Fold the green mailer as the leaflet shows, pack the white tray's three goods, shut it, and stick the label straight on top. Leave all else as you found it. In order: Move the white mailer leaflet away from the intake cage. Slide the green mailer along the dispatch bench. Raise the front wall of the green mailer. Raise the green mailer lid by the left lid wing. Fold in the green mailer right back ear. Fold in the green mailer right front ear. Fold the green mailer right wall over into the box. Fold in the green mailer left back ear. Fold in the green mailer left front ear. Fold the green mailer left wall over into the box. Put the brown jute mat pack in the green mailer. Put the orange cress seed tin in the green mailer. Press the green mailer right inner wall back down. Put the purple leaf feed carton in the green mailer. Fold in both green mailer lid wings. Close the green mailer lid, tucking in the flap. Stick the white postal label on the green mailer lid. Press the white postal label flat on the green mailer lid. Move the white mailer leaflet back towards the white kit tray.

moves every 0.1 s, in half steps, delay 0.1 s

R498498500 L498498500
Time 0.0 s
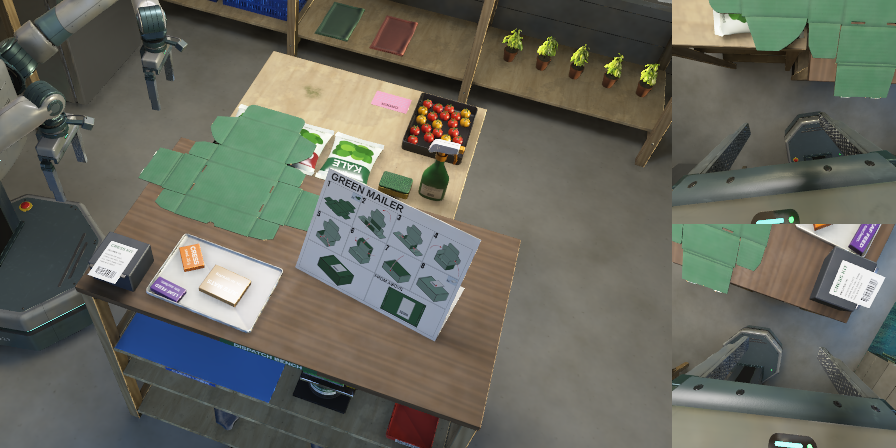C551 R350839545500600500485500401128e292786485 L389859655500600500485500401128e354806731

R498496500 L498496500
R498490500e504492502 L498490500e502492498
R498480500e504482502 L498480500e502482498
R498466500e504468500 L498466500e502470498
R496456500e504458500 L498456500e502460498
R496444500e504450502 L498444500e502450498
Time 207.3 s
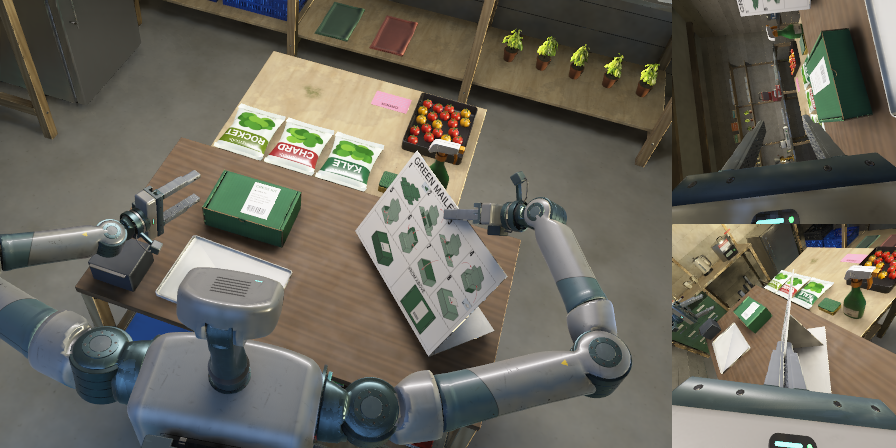C551 R581816513434562543575550543003e633777402 L433829537563514576491599489069e320795442

R372492546502428502500e417492680
R384512542502436502500
R403534533502446500500
R437552521502464500500
R466556508e465548558
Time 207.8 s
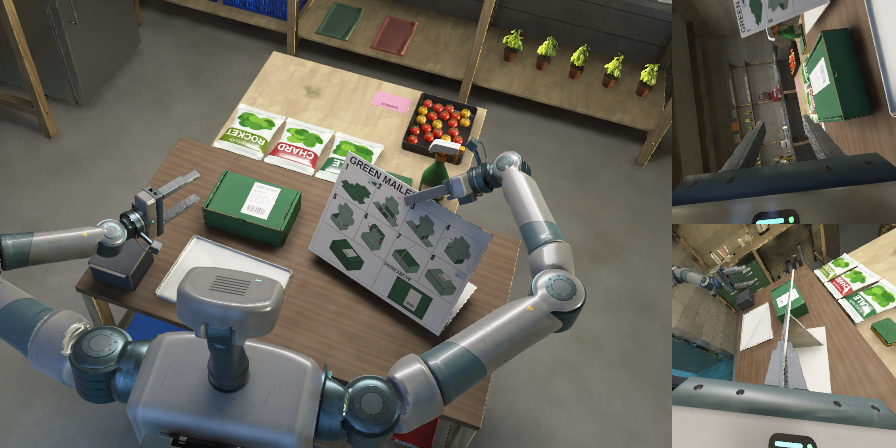C551 R559818522422561511549550572003e619778430 L432829537563514576491599489069e320795442

R488544501
hold
R500506496498500502500
R500500498
hold
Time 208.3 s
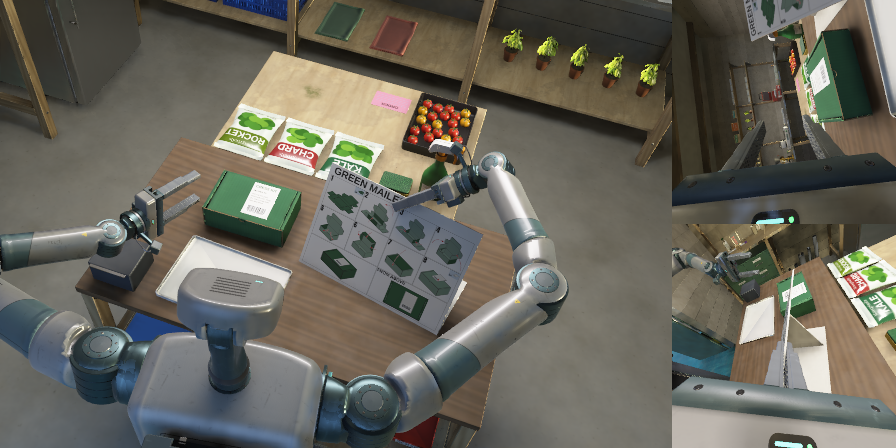C551 R557825522421561507545550574003e617783433 L432829536563514576491599489069e320795442

hold
hold
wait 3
R502498496
hold
hold
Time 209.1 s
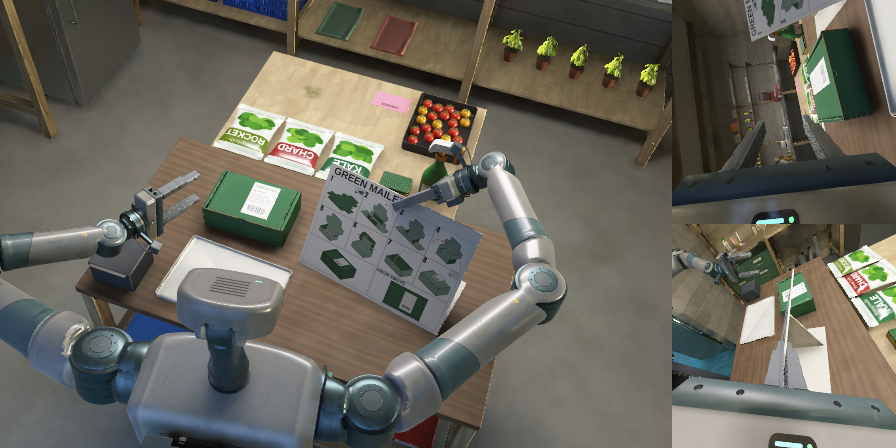C551 R557825523421561506545550574003e617783433 L432829536563514576491599489069e320795442

R500498496500498500531
hold
hold
hold
hold
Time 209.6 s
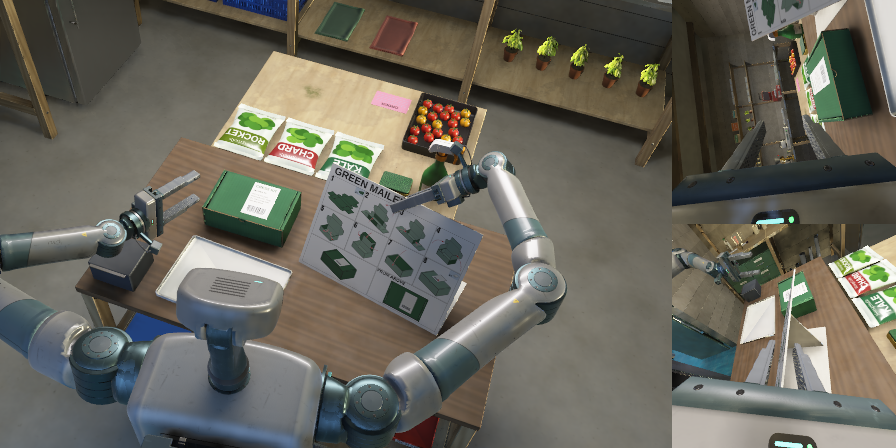C551 R556825522421561506544550575034e617783433 L432829536563514576491599489069e320795442

hold
R504488502
R509466514
R515444525
R520430531
R520412531500500500522
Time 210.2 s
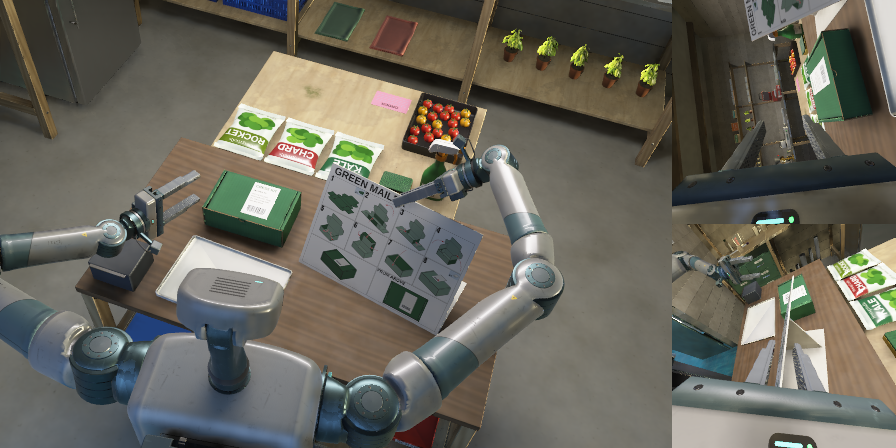C551 R559819526421561506544550575034e615781436 L432829536563514576491599489069e320795442

R515386527e458444542
R511380519500500500517e462440532
R506400510
R502434502
R502462498
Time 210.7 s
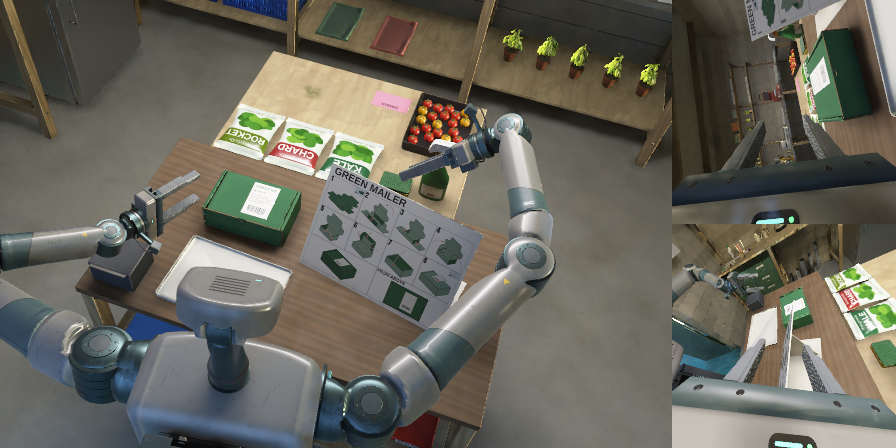C551 R561800530421561505544550575068e609771441 L432829536563514576491599489069e320795442

hold
hold
hold
hold
hold
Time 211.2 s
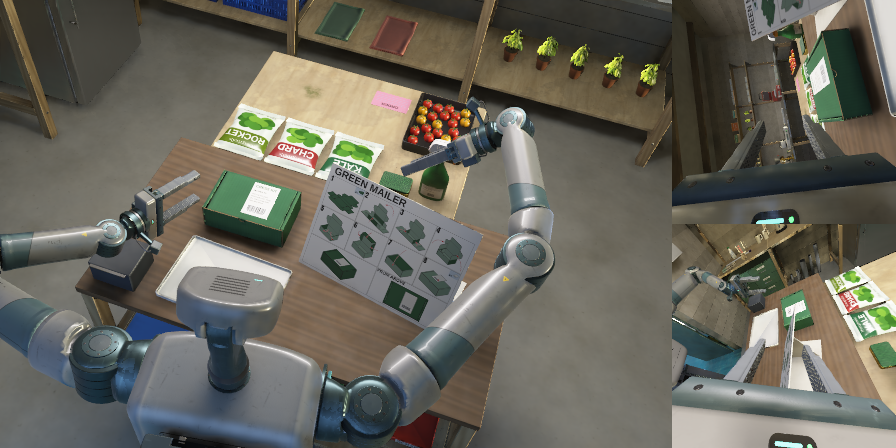C551 R561798530421561505544550575068e609770442 L432829536563514576491599489069e320795442

hold
hold
hold
hold
hold
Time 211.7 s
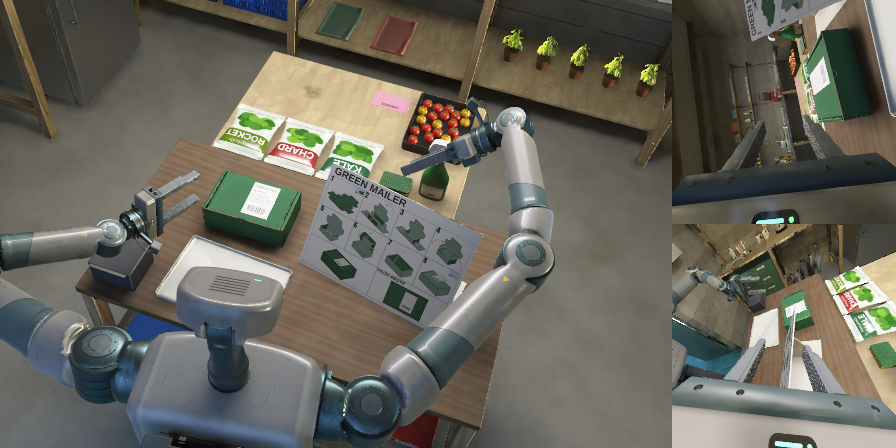C551 R561798530421561505544550575068e609770442 L432829536563514576491599489069e320795442

done
